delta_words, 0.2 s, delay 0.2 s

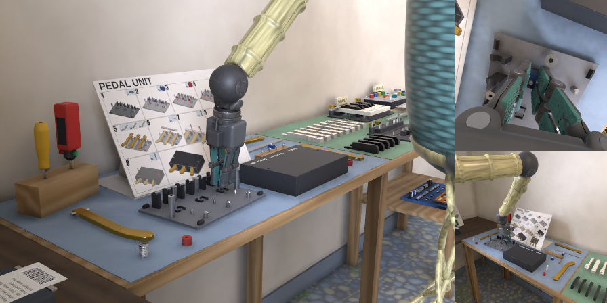R -9 388 1230, -5 99 13, 80 12 -59, 13. Camera 432, 0 26 97, 100 0 0

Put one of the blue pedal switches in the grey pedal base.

R right 1 down 8 close 5
